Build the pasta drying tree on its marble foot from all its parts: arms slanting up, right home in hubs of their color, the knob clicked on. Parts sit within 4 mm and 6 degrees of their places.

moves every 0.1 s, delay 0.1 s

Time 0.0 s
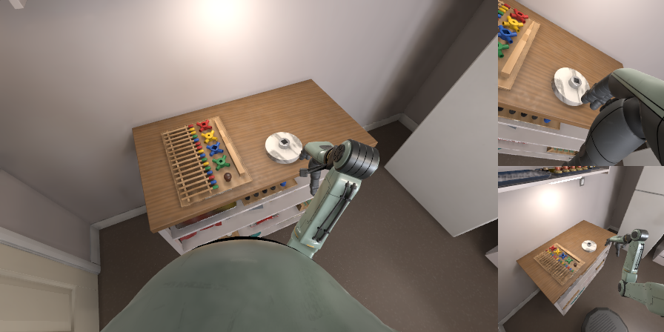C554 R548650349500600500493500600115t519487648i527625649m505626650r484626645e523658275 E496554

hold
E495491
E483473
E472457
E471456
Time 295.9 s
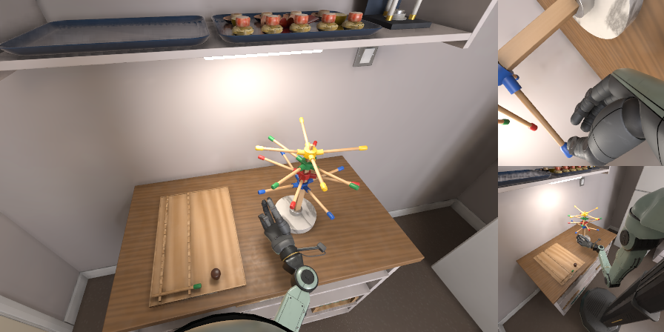C543 R516660368456435562486573567017t519538648i530574650m509575649r486548579e496671238 E489543

R472506486498493473500r500500501
R470507487499491473500t500504499i500498499m499498499r500500499
R468507487500489474500t500499500i500501500m500501500r500500499
R466507486502488475500t500502500i500499500m500499500
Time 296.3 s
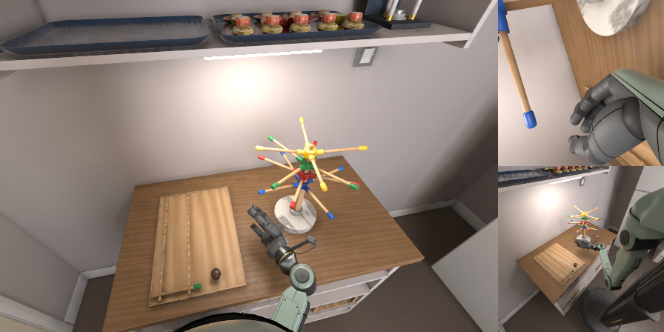C543 R502664361427461556509576565012t520541648i531573649m508573649r486549579e493671234 E489543

R465507486503487476500t500505499i499497500m500497500r500500497
R464507486503485476500t501509498i499495499m500495499
R465508486503485477500t500498501i500501501m500500501r500500502
R467508486504485477500i501502501m500502501r500500503
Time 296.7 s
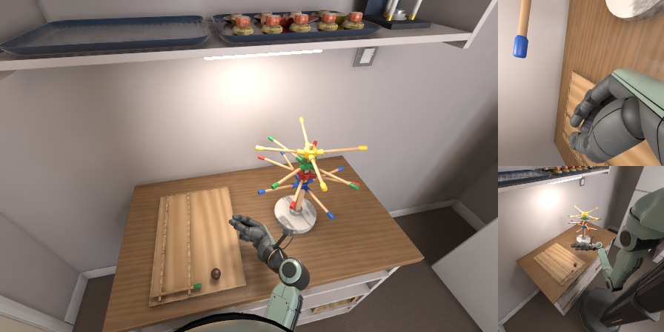C543 R483669353407495535524565572005t520546647i530570649m508570649r486548577e493671231 E489543

R470507486504485476500
R472507486503485476500
R474507486503485477500
R475506485504486477500
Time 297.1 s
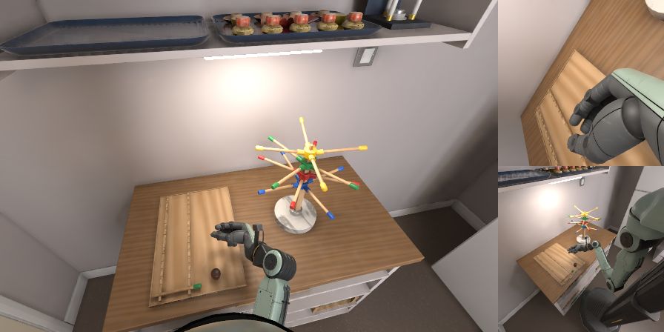C543 R470674346405529514528552581012t520541649i531572650m508572650r486549580e494671231 E489543

R476505485504486476500
R477506484504485476500
R478506483503484478500
R478506482503484478500
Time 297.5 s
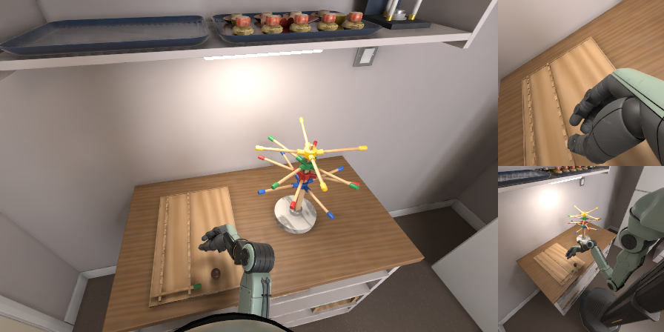C543 R461678339418558499526538589012t520541649i531572650m508572650r486549580e496671231 E489543

R478506481504484478500
R479506480504483478500
R479506479504483478500
R480506479503483479500
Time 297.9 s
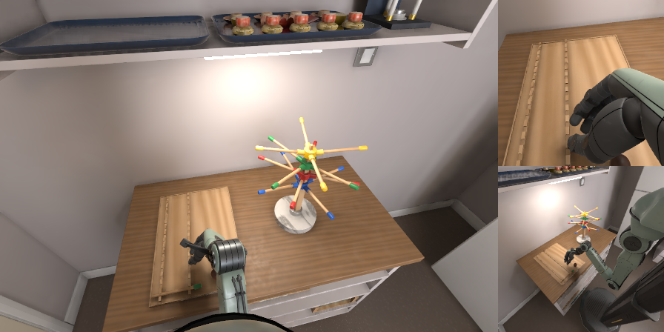C543 R452682328449585485512524596012t520541649i531572650m508572650r486549580e498671234 E489543

R481506479503483480500
R482506480504483481500
R484507481504484482500
R486507482503486484500
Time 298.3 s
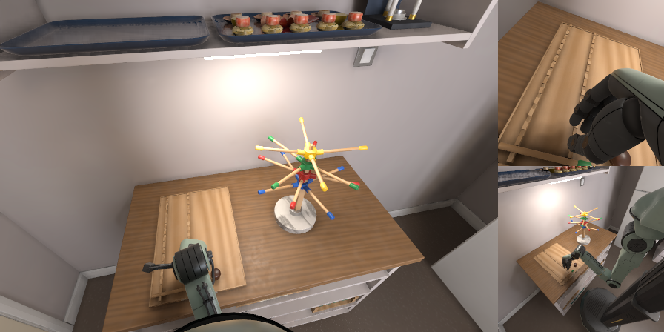C543 R445686319482597481493518598012t520541649i531572650m508572650r486549580e499671236 E489543

R489508484503488487500
R491511487502490489500
R494515491501493493500
R496517496501496496500
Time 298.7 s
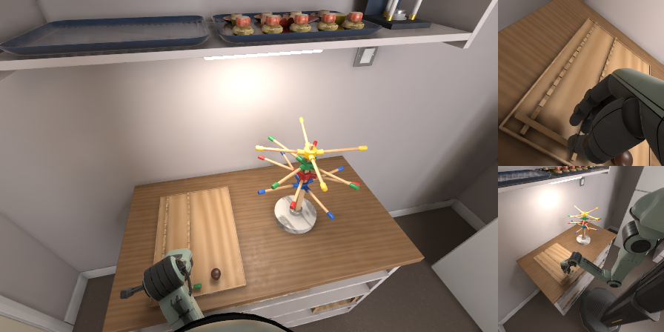C543 R442691313502599484481516597012t520541649i531572650m508572650r486549580e500671236 E489543

R499512498501498499500
hold
hold
hold
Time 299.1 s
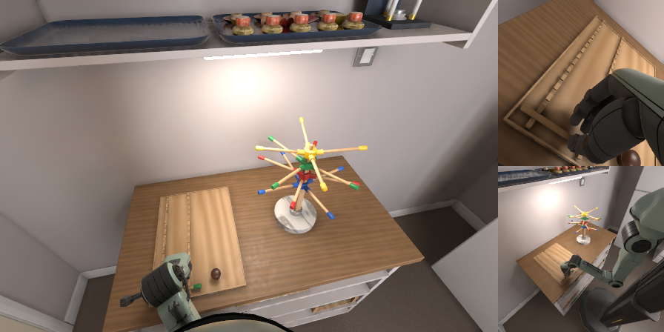C543 R442694313503599485479516597012t520541649i531572650m508572650r486549580e501671235 E489543

R497505499
R495509498
R497510498
R499509499
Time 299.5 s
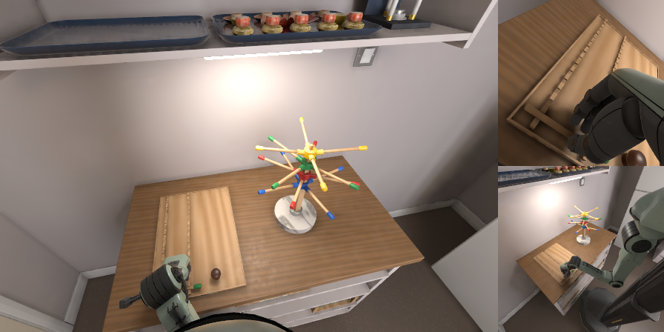C543 R441697312503599485480516597012t520541649i531572650m508572650r486549580e502671234 E489543

R500507500
R500505500
R500503500
hold
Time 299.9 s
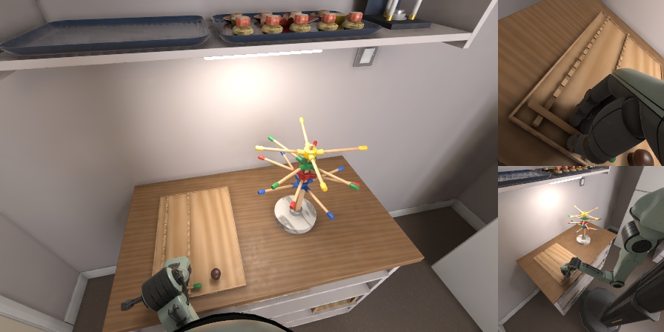C543 R441699312503599485479516597013t520540649i531572650m508572650r486549580e503671234 E489543

Rt500501500i500498500m500498500
Ri500495500m500495500
R500502500i500495500m500495500
Ri500494500m500495500
Ri500495500m500495500
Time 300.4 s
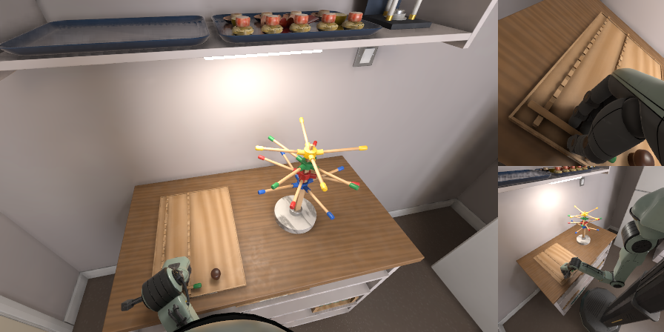C543 R440700312503599485480515597008t520540649i531567650m508567650r486549580e503671233 E489543

Rt500504499i500499499m500499499
Rt501509498i499499499m500498499r500500499
Rt501513496i499497498m500497497r500500496
Rt501513496i499495498m499495497
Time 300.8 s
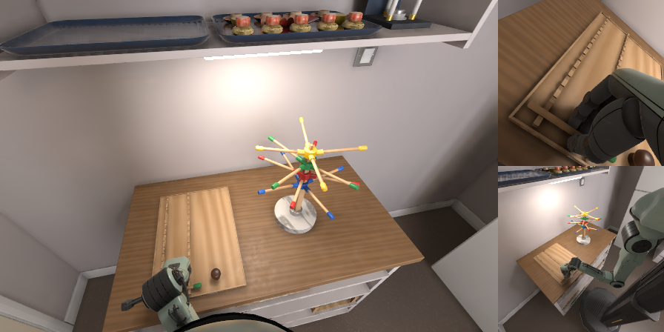C543 R440700312503599485479515597006t520541649i531566650m508566650r486549579e503671233 E489543

Rt501513496i499494498m499494497r500500496
Rr500500497
Rr500500497
Rr500501497
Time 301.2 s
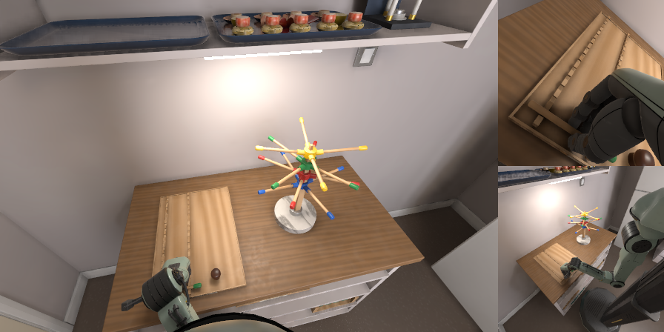C543 R440700312503599485480515597005t520542649i531566650m508566649r486549574e503671233 E489543

R500500500
R500498500r500501497
R500495500
R500491500r500501497
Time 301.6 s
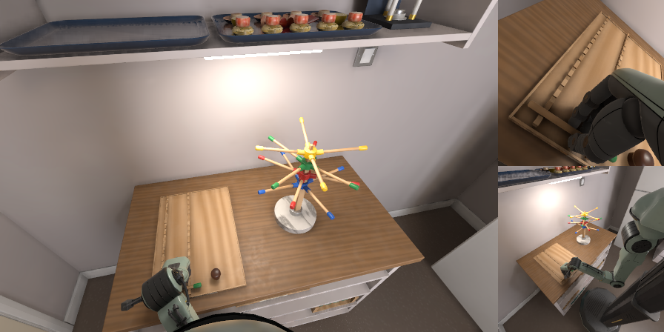C543 R441699312503599485480516597005t520542649i531566650m508566650r486550570e503671234 E489543

R500488501
R501486502
R503484503
R507479508
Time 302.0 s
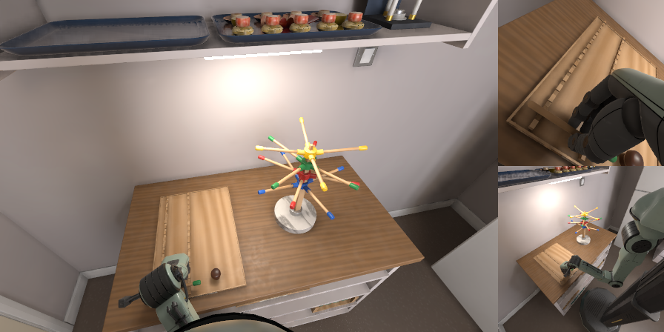C543 R441693313503599485480515597005t520542649i531566650m508566650r486551568e501671236 E489543

R512475515501500499500
R519470522503499499500
R525466527505498500500
R531463531506498500500
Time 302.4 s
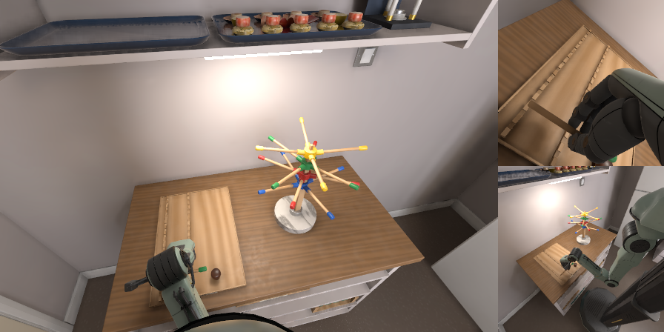C543 R449679322503599489478511597005t519542649i531566650m508566650r486551568e496671242 E489543

R534462534506498499500
R535462534507498499500
R536462533508498499500
R536462532509498499500
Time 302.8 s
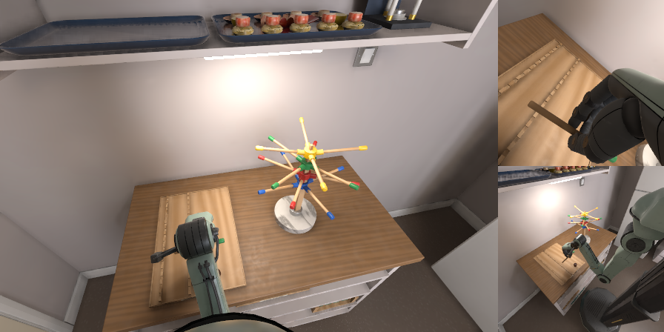C543 R463664336503600499475502597005t519542649i531566650m508566650r486551568e492670252 E489543

R536462532509497500500
R536461531510497500500
R537461530510497499500
R538461528510497498500
